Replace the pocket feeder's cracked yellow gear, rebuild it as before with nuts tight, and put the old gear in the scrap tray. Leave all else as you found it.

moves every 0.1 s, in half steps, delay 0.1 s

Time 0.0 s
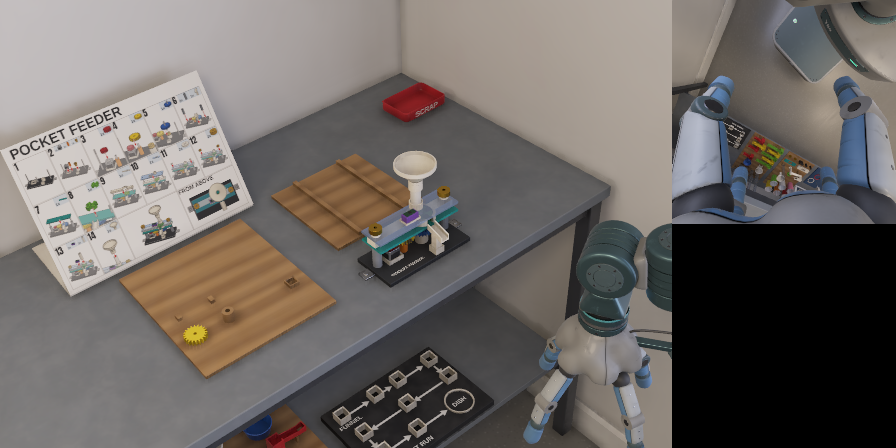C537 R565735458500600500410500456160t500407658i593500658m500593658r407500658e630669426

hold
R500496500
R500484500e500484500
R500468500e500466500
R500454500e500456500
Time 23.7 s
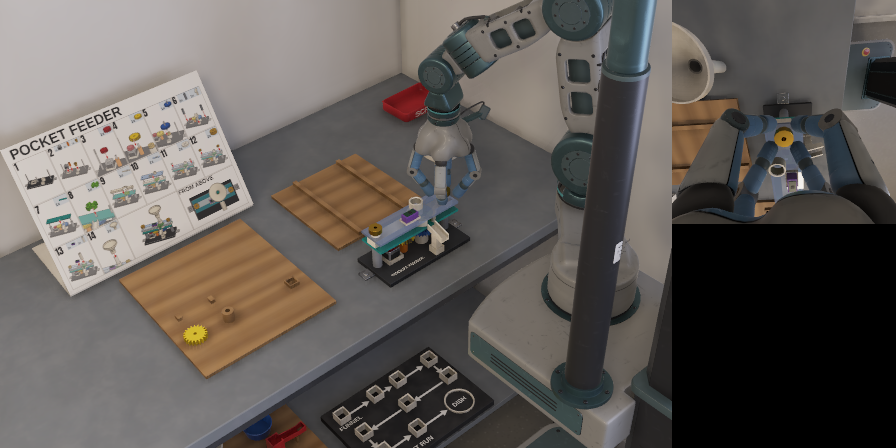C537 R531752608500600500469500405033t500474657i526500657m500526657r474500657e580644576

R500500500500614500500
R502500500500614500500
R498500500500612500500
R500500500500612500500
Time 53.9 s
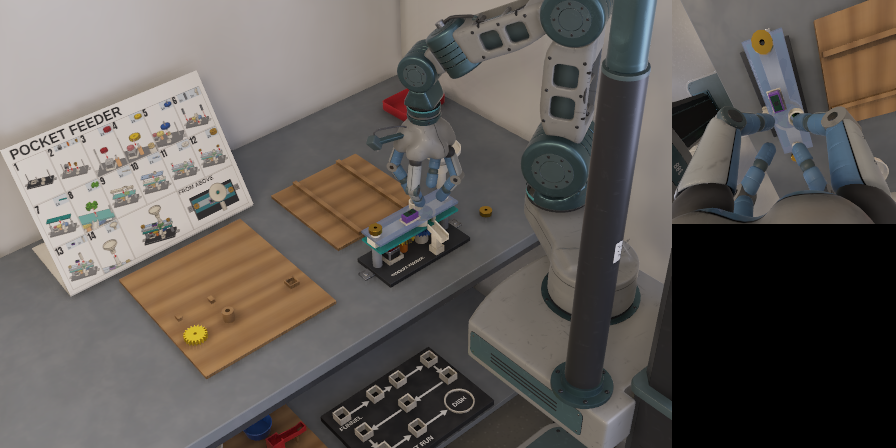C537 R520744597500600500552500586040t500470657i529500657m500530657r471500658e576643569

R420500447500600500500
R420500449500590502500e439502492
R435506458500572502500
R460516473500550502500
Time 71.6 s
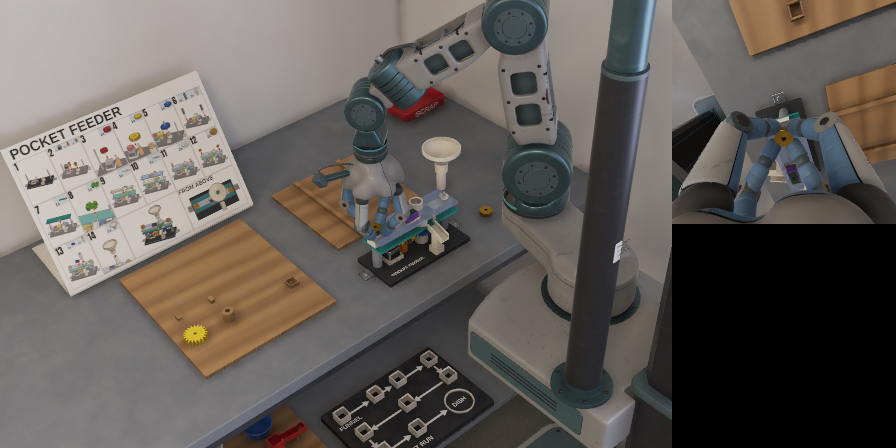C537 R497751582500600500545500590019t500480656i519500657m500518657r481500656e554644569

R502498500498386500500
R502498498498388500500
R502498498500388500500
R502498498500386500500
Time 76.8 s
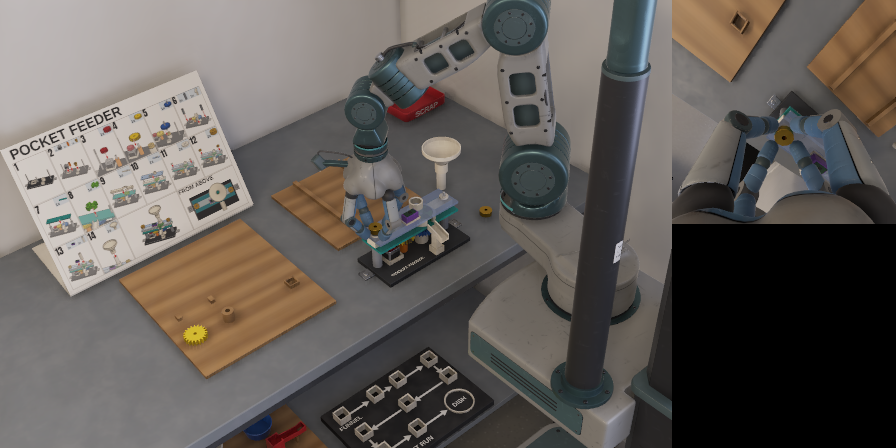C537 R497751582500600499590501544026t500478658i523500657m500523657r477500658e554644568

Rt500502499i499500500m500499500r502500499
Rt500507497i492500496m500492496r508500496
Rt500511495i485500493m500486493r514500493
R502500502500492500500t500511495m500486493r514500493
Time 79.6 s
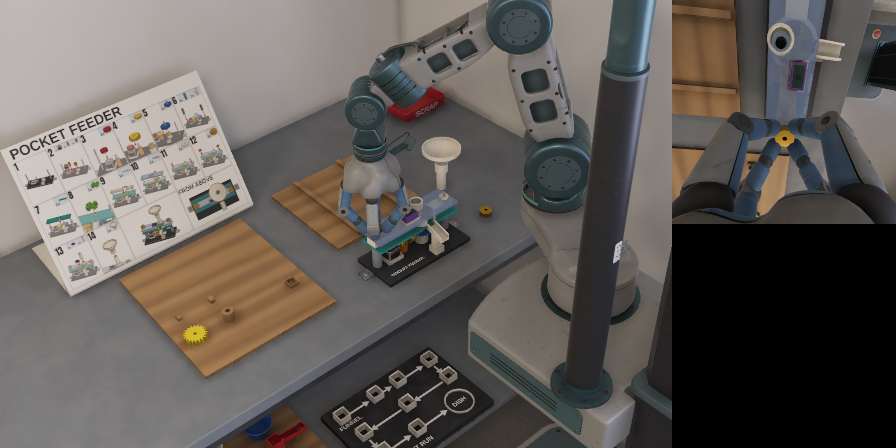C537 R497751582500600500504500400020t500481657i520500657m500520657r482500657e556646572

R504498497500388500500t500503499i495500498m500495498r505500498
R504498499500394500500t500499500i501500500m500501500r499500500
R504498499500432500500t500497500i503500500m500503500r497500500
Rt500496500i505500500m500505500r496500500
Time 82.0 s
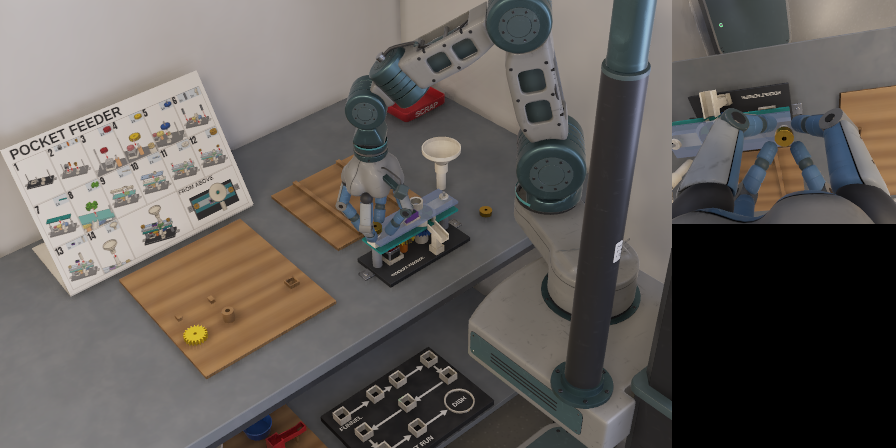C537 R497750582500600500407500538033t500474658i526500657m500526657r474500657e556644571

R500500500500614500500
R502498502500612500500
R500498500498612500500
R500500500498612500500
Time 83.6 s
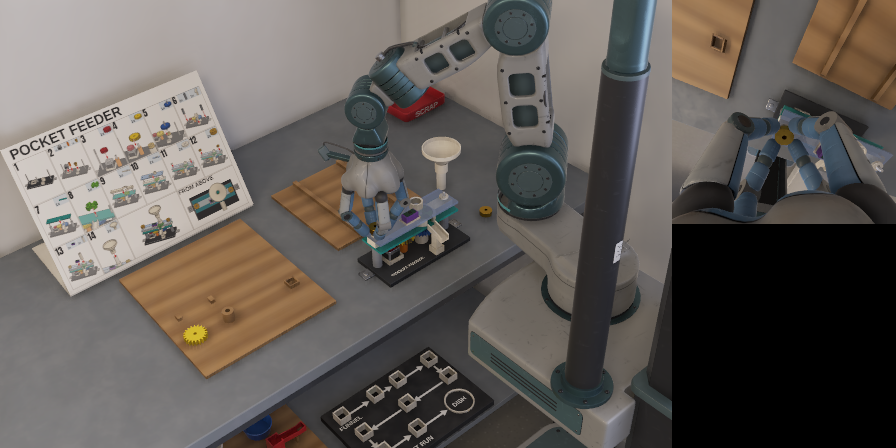C537 R497750582500600500596500526022t500479658i521500658m500521657r480500658e555643568

R500500502500416500500
R500498500500394500500i480500489
R502498500500390500500
R500498500500390500500
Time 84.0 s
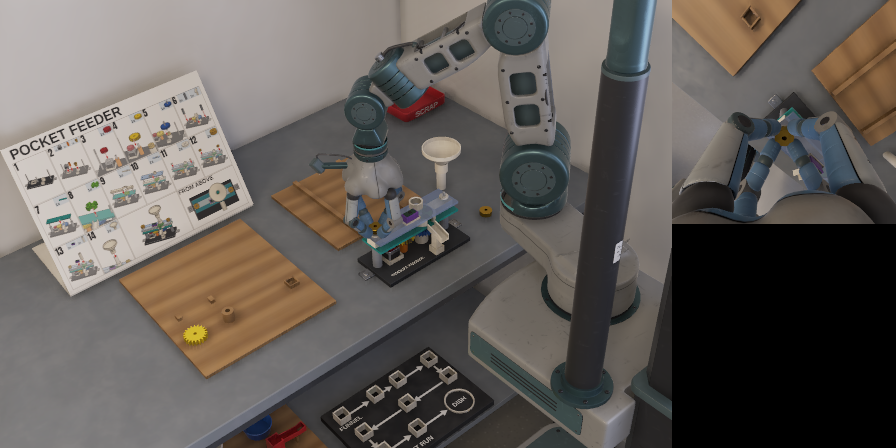C537 R497751582500600500578500563019t500481657i520500657m500520656r481500657e555644569

R500498500500390500500
R500498500500390500500
R500498500500390500500
R500498500500390500500
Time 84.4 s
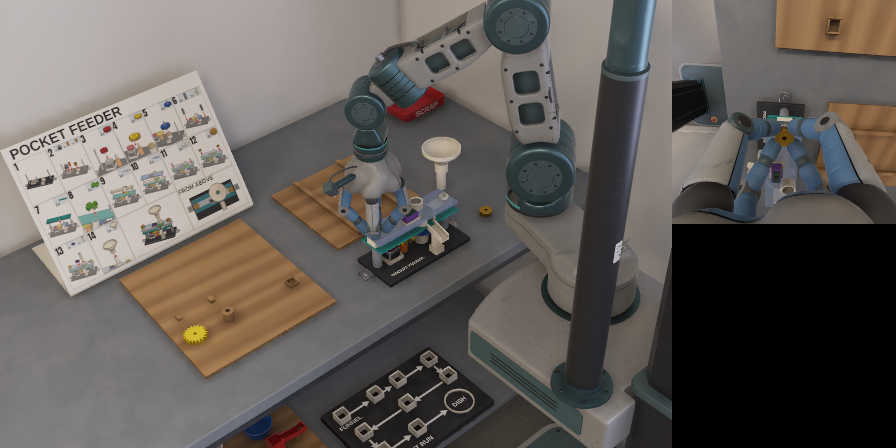C537 R497751582500600500498500600019t500481657i520500657m500520656r481500657e555644570

R500498500500392500500e506506511
R500498500500392500500
R500498500500390500500
R500498500500390500500
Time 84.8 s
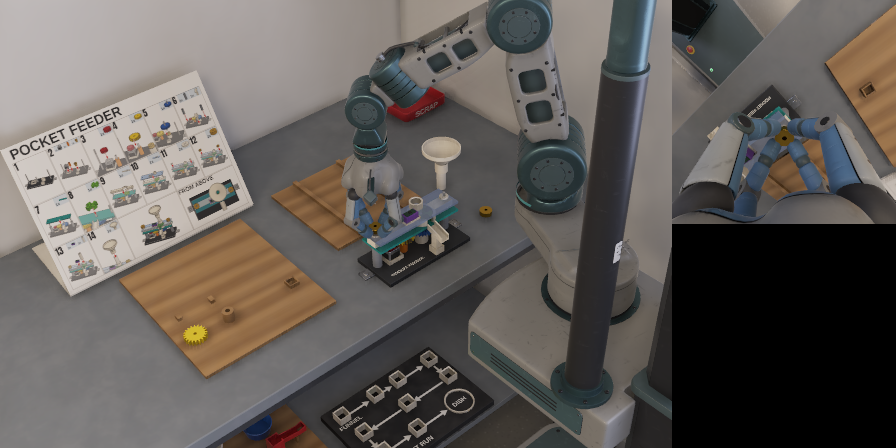C537 R497750582500600500434500575019t500481657i520500657m500520656r481500657e556645572

R500498500500390500500
R500498498500390500500
R500498498500390500500
R502498498500390500500
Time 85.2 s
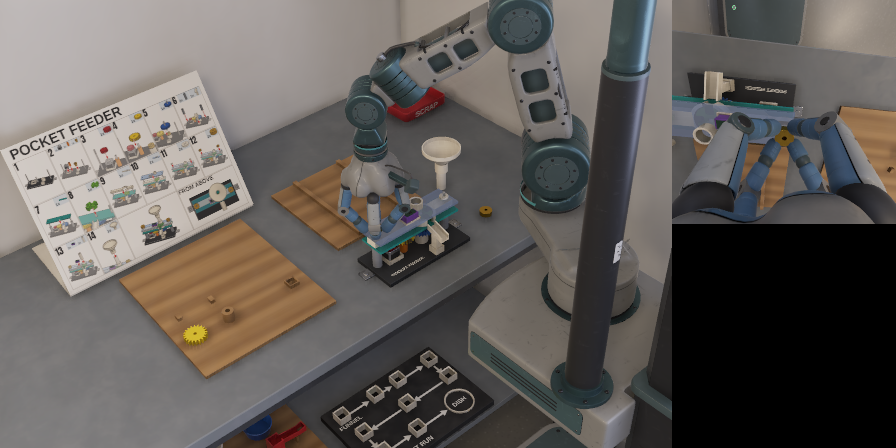C537 R497750582500600500400500494019t500481657i520500657m500520656r481500657e556645572

R502498498500392500500
R502498498500392500500
R502498498500390500500
R502498498500390500500
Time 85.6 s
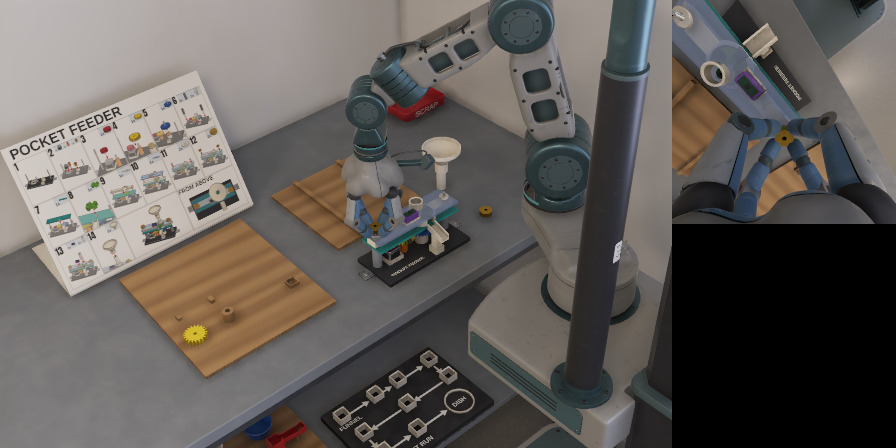C537 R497750582500600500435500424019t500481657i520500657m500520656r481500657e557645572

R502498500502390500500
R502500500502390500500
R502500500500390500500
R502500500500390498500
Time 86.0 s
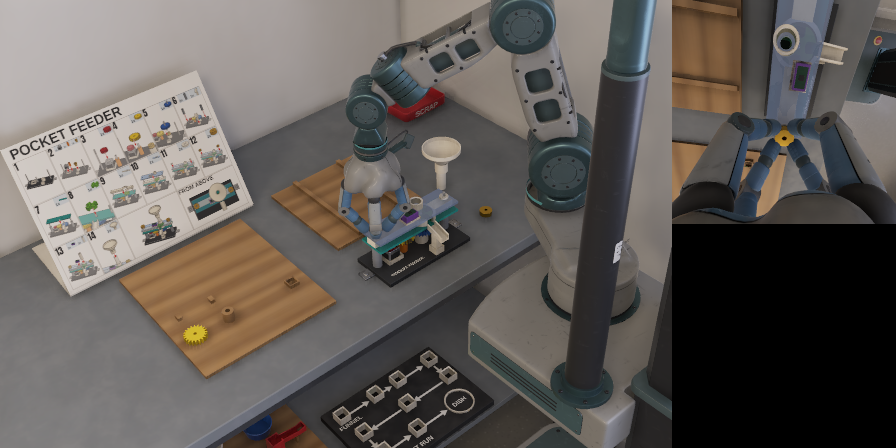C537 R497750582500600500510500400019t500481657i520500657m500520656r481500657e557646573

R502500500500392500500
R502500500500392500500
R502496500500398500500
R502490500500434500500
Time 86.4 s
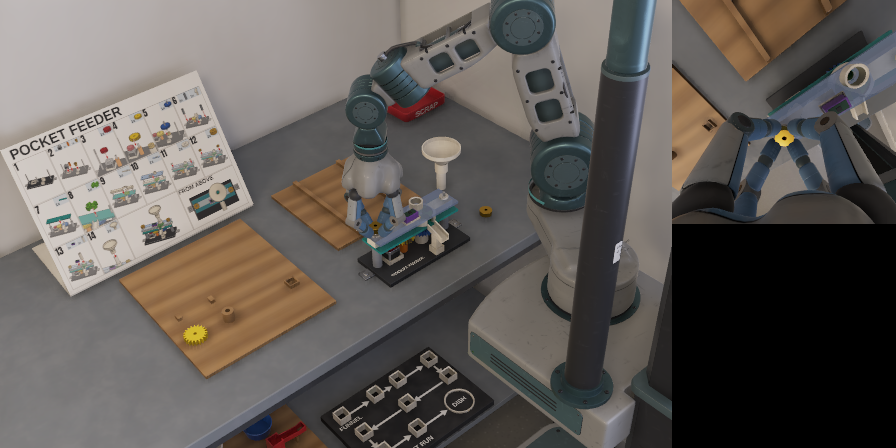C537 R497750582500600500578500438019t500481657i520500657m500520656r481500657e557646573

R502484500
R500486500
hold
hold
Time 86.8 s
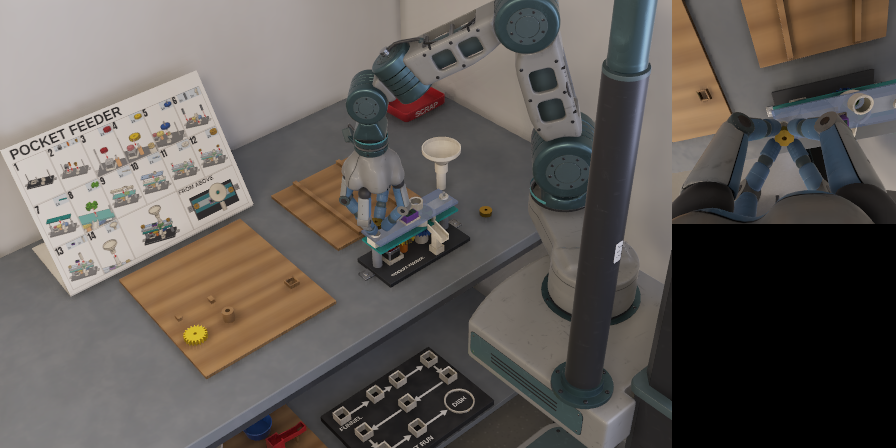C537 R498748582500600500593500463019t500481657i520500657m500520656r481500657e559646573

hold
R490492502500518500500
R476484505500538500500
R457488509500564500500
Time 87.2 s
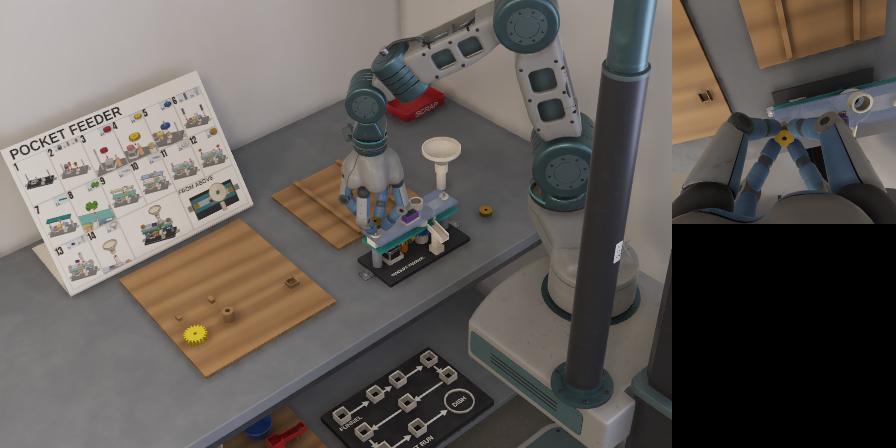C537 R497747582500600500591500459019t500481657i520500657m500520656r481500657e558646573

R441496510500586500500
R437500511500598500500
R441502510502600500500e448518504
R445506509502600500500
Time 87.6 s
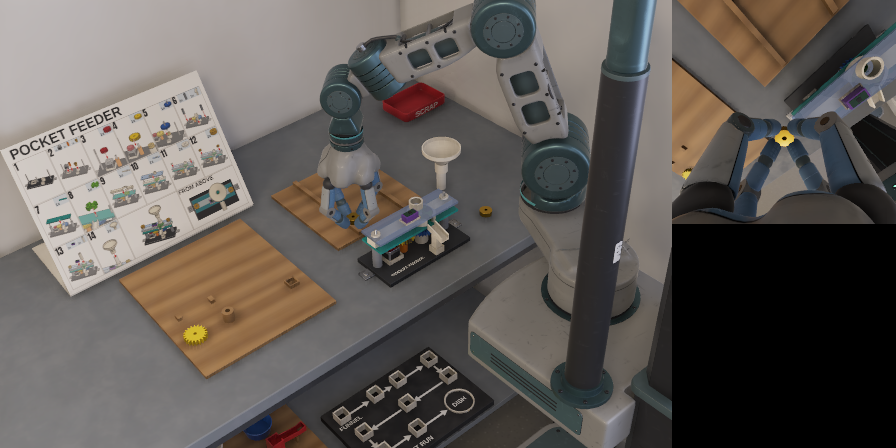C537 R486746584500600500554500416019t500481657i520500657m500520656r481500657e549647573

R449514508500600500500
R454526507500600500500
R463536507500602502500
R473546505500602502500
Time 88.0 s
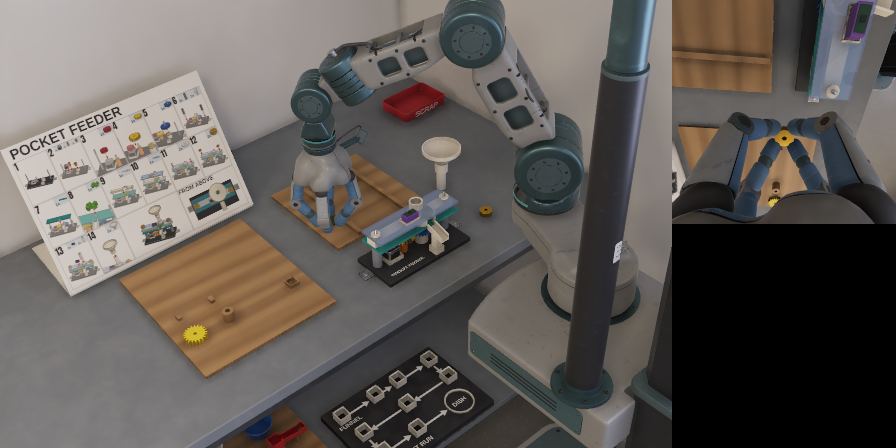C537 R475749586501600500483500401019t500481657i520500657m500520656r481500657e538651574

R482556504500600502500
R490566502500598500500
R498572500500590500500
R500564500500556502500
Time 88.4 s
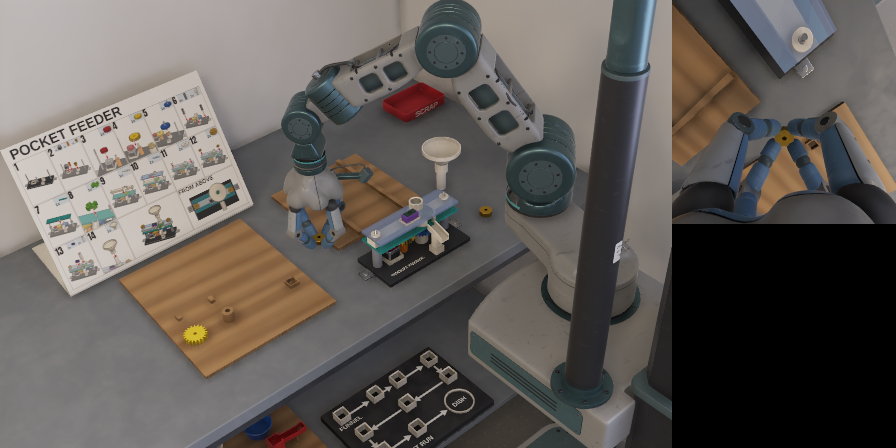C537 R470760587501600500421500439019t500481657i520500657m500520656r481500657e529655575

R502552500500522502500
R502534500
R500522500
hold
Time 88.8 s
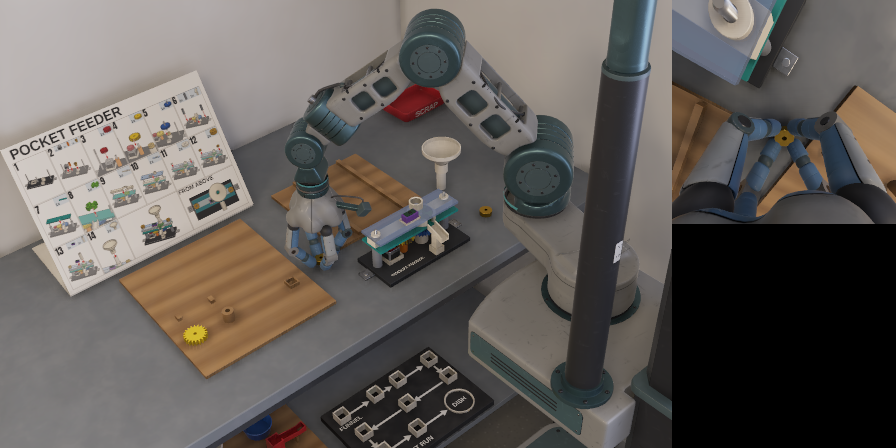C537 R470771587500600500408500461019t500481657i520500657m500520656r481500657e523659576

hold
R502500500
hold
hold
Rt500506497i490500495m500490495r510500495
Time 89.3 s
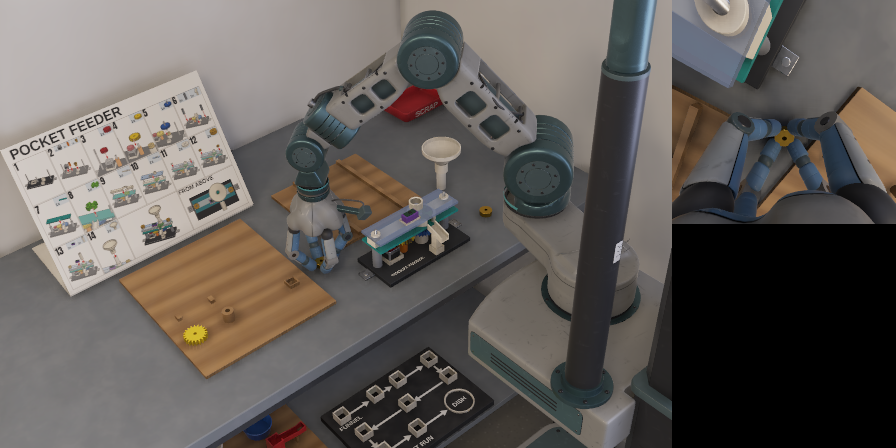C537 R470773587500600500408500461019t500481657i520500657m500520656r481500657e523660576

Rt500501500i499500500m500501500r499500500
R500498502t500498500i502500500m500502500r498500500
Rt500496500i504500500m500504500r496500500
Rt500492500i507500500m500507500r493500500
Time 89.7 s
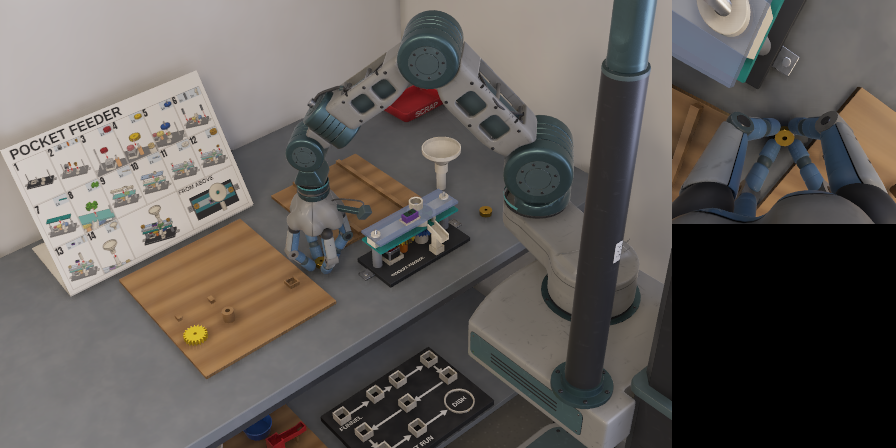C537 R470773587500600500408500461024t500479657i522500657m500522657r479500657e523660576

Rt500492500i507500500m500507500r493500500
Rt500495500i504500500m500504500
hold
hold
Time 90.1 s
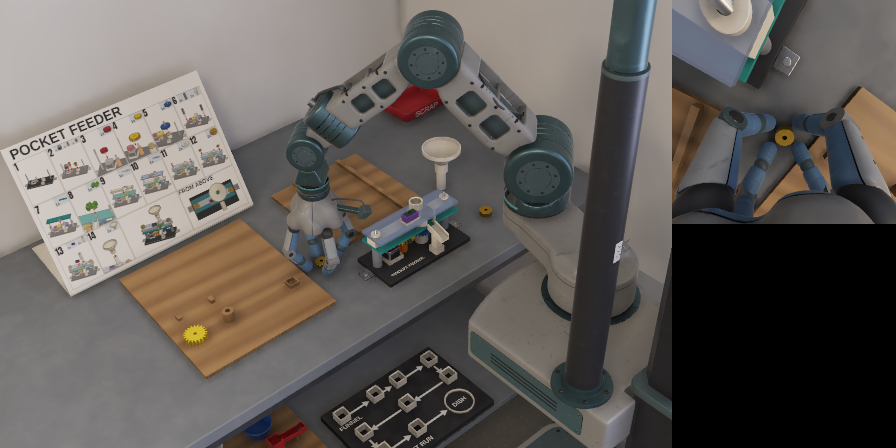C537 R470773587500600500408500461038t500472657i528500657m500528657r472500657e523660576

hold
R500478500
R500454500t500493500i507500500m500507500r493500500
R504430501500508500500t500481500i519500500m500519500r481500500
R513416502500516500500t500471500i530500500m500529500r471500500
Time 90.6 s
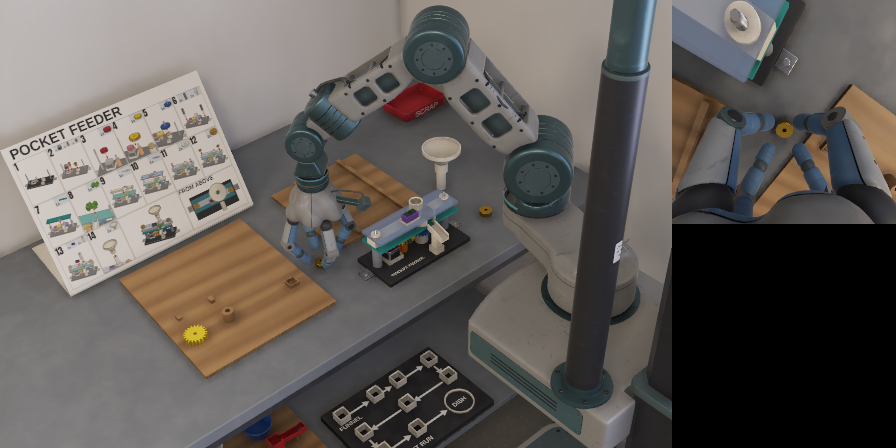C537 R471767587500600500408500461045t500468657i531500657m500532657r468500657e525658575

R528412507500520500500t500476500i526500500m500525500r475500500
R547418511500524498500m500516500r484500500
R566434515500526498500
R583454518500528498500
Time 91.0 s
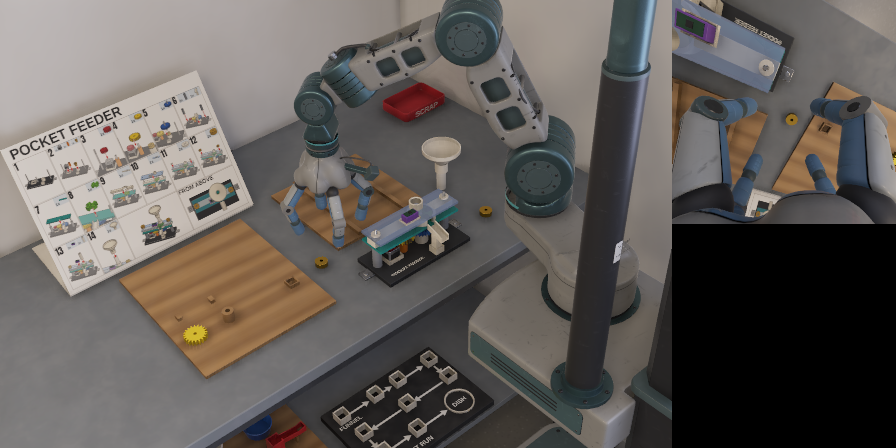C537 R478749589499600500403500476099t500441657i559500657m500559657r441500657e538650574

R594474520500530498500
R596488522500530498500
R598496521500528498500
R596500522500526498500
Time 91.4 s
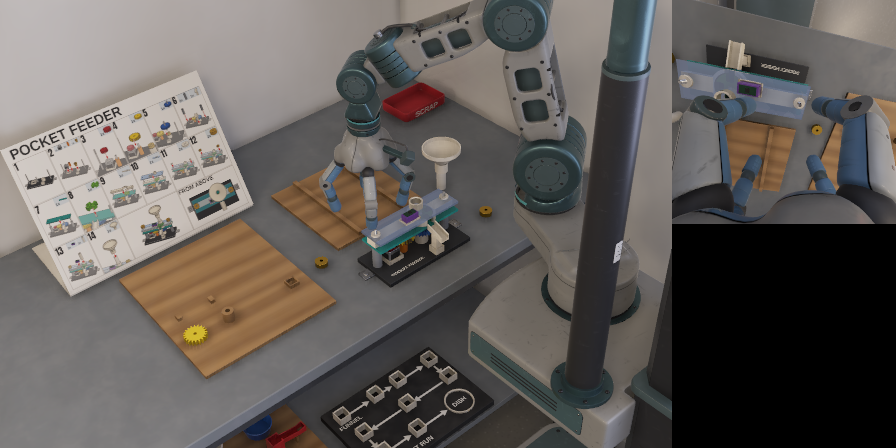C537 R497744593500600500400500498101t500440657i560500657m500560657r440500658e556645573

R590500521500522498500e576494501
R577502517500516498500
R553510512498512500500
R525518505
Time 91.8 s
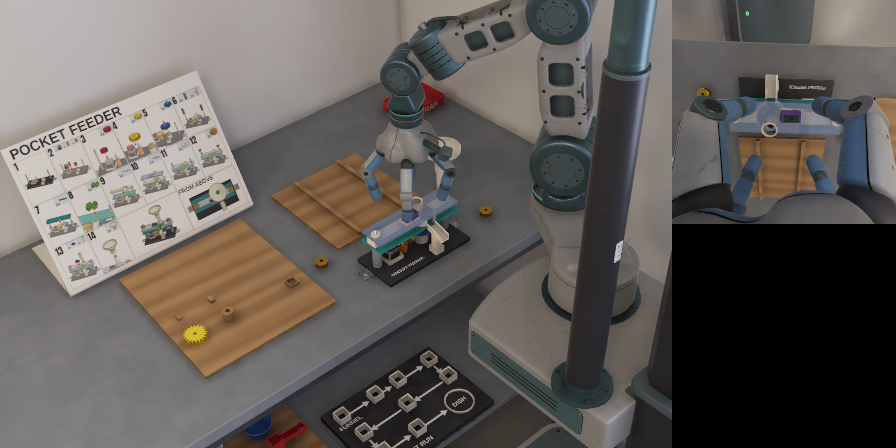C537 R515744597500600500401500512101t500440657i560500657m500560657r440500658e572643573

R509514502500502498500
hold
R500500500
hold
hold
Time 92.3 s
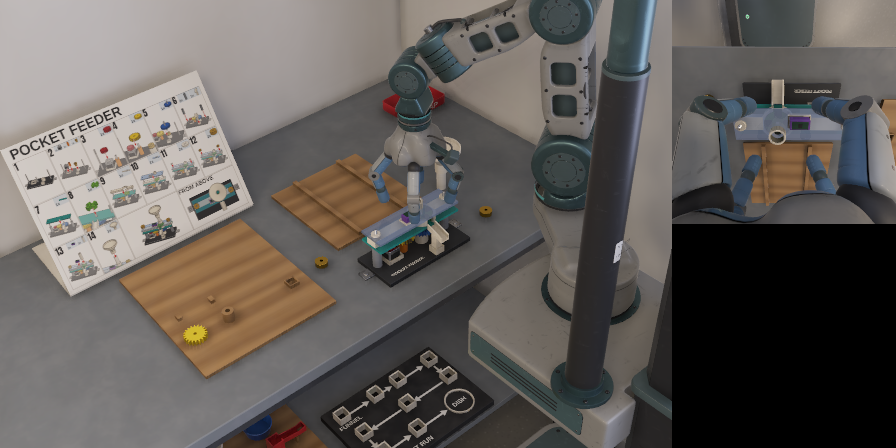C537 R517746597500600500401500514101t500440657i560500657m500560657r440500658e573643573

R500510500
R500520500500502502500
R500534500
R500542500500500500500
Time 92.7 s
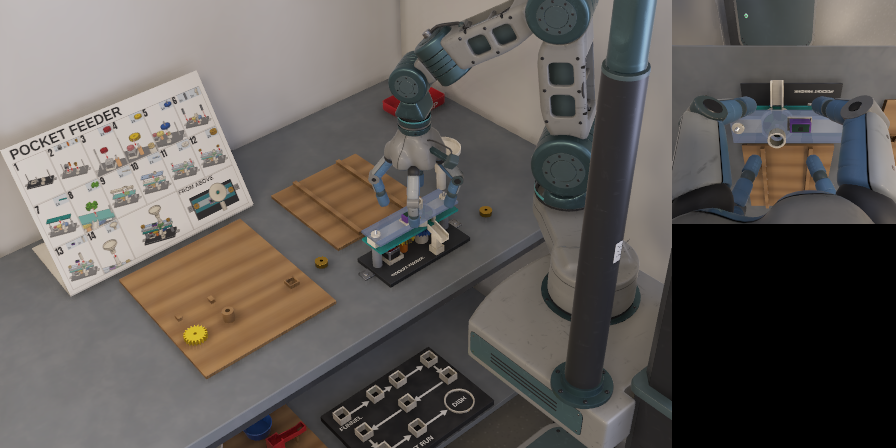C537 R517749597500600500401500515101t500440657i560500657m500560657r440500658e572643573

R500544500
R498540500
R500530500
R500518500
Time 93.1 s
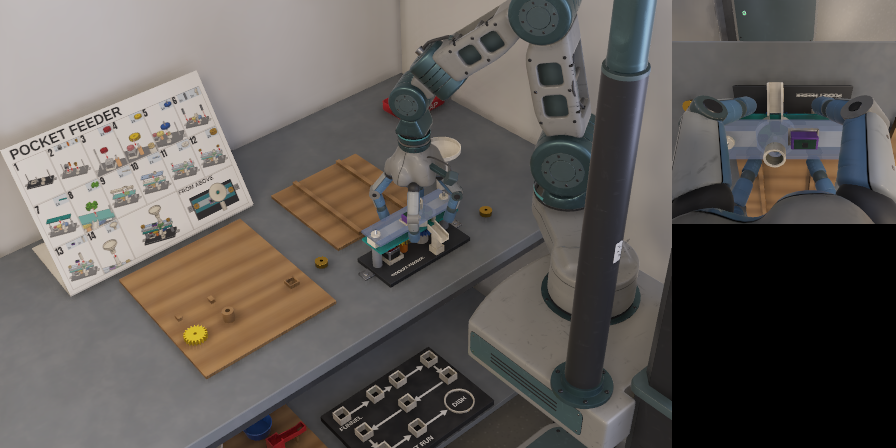C537 R517758597500600500401500515101t500440657i560500657m500560657r440500658e566644576

R500508500
hold
hold
Rt500506500i494500500m500494500r506500500
Rt500512500i488500500m500488500r512500500
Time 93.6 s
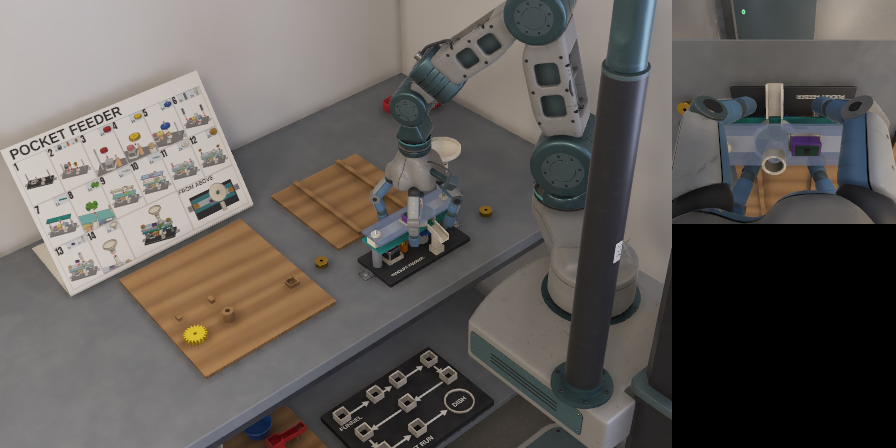C537 R517760597500600500401500515101t500440657i560500657m500560657r440500658e565645576

Rt500512500i488500500m500488500r512500500
Rt500506500i493500500m500493500r507500500
Rt500505499i492500499m500492499r508500499
Rt500513497i481500495m500479495r521500495
Rt500520494i469500491m500468490r532500490
hold
Rm500470491
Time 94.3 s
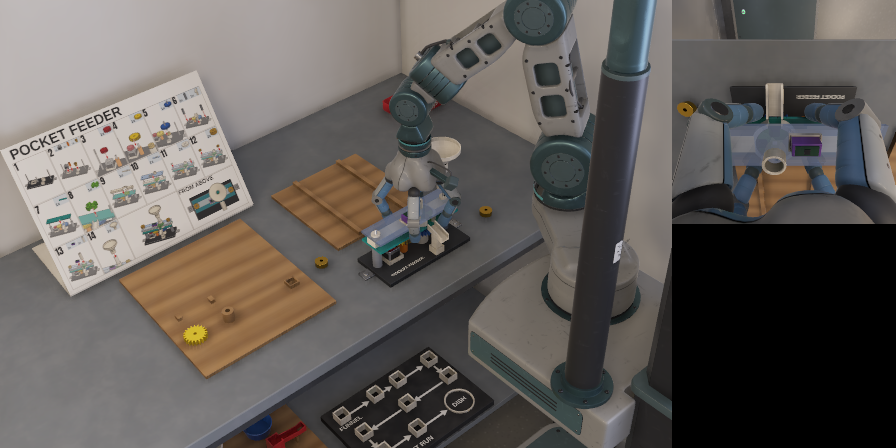C537 R517760597500600500401500515079t500451657i549500657m500549657r450500657e565645576

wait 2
R500490500
R500480500
R500472500
R500470500
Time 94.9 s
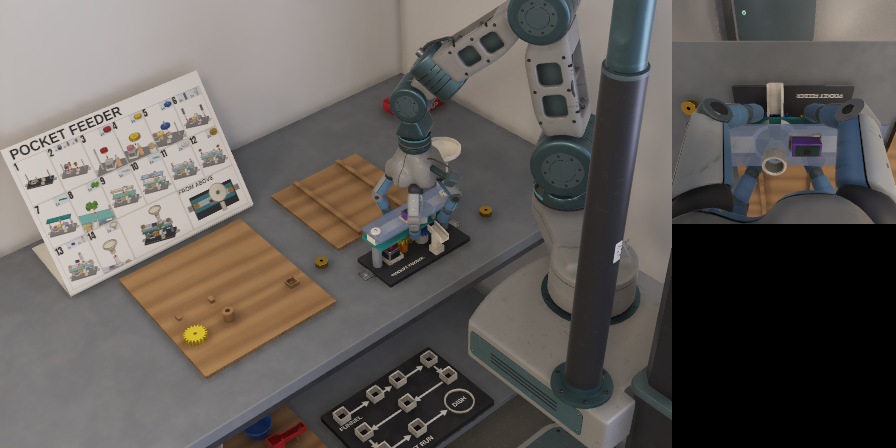C537 R517758597500600500401500515078t500452656i548500657m500549657r451500657e566644576

R500468500
R500470500
R500470500
R500470500
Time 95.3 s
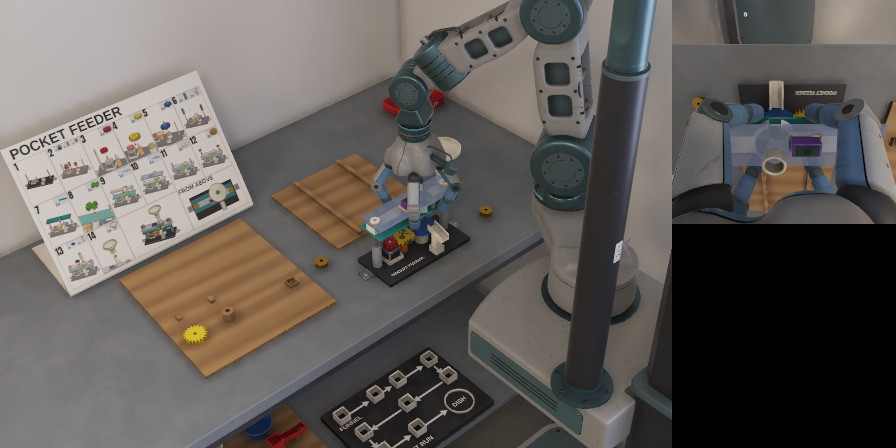C537 R517751597500600500401500515078t500452656i548500657m500549657r451500657e570643574

R497470505
R494470509
R487476517
R478486525
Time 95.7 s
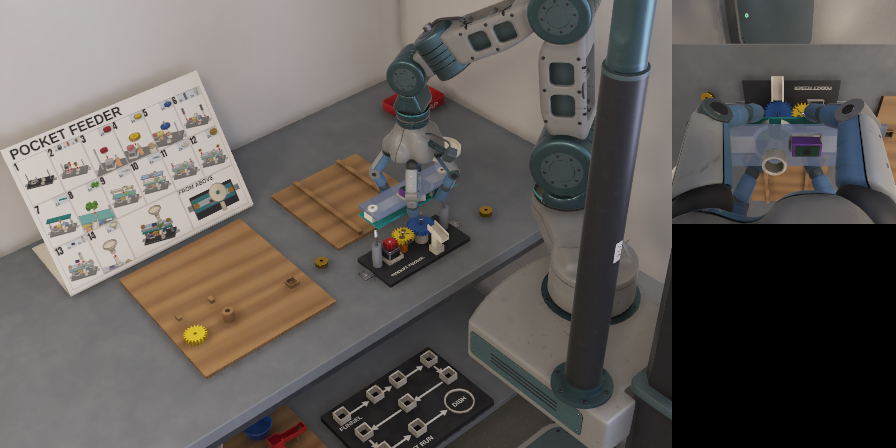C537 R516745599500600500401500515078t500452656i548500657m500549657r451500657e573643573

R468494535
R462498544
R456498556
R449500563
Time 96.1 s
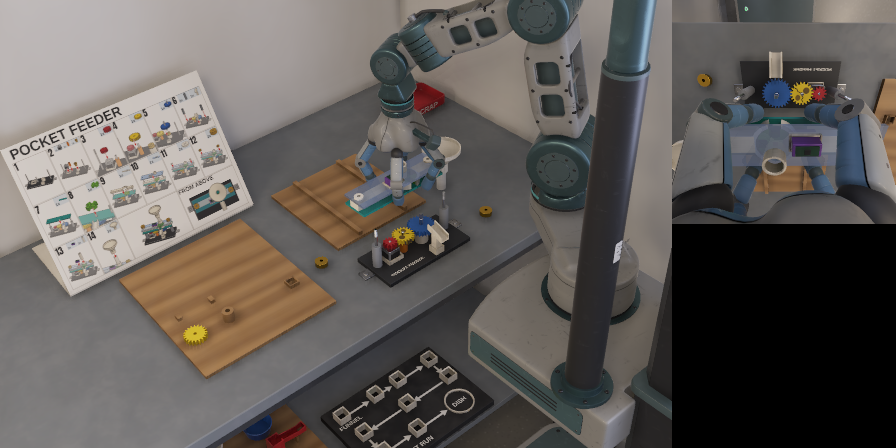C537 R510744607500600500401500515078t500452656i548500657m500549657r451500657e567644576

R447508562
R453518558
R459528549
R467538539
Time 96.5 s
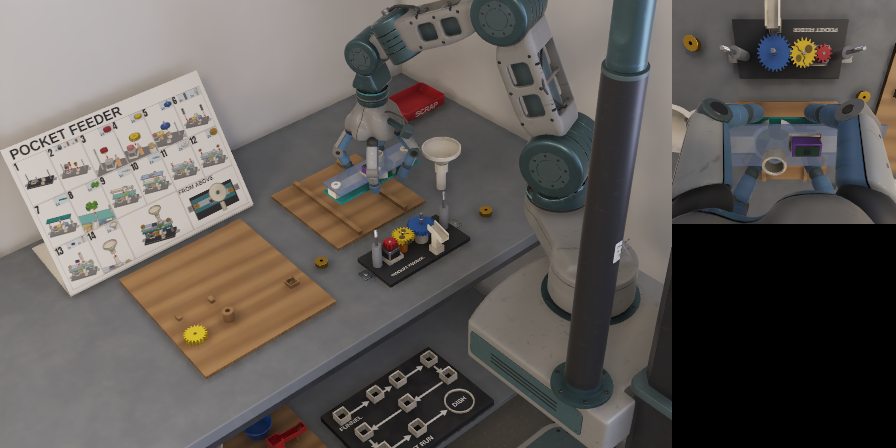C537 R499747620501600499401501515078t500452656i548500657m500549657r451500657e554648584

R475550529
R484556520
R492554510
R497546505
